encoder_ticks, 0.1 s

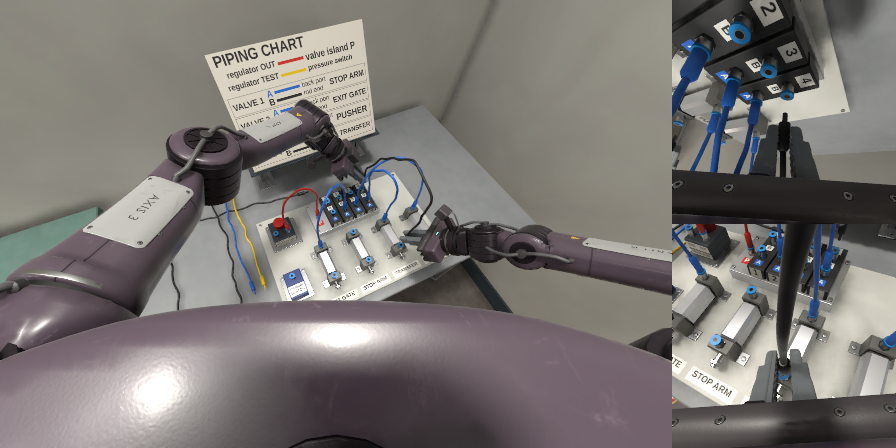R joints 71 78 -120 117 -7 -1 -123, 407 -201 945, 40 57 -71, 82 -58 0, 11. L joints 75 -3 -110 30 -41 41 44, 610 -85 953, -7 -63 -77, 100 -10 -2, 11. Torso joints 873. Base. Head 0 62. Camera 121 -4 1564, 47 0 -88, 0 -100 0
2856,2940,688,3377,1971,2039,643,11,2902,2014,793,2388,1580,2517,2543,11,873,0,0,2048,2049,2753

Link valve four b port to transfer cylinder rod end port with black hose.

2838,2923,683,3360,1994,2039,637,0,2885,1991,772,2343,1597,2537,2543,0,873,0,0,2048,2048,2753
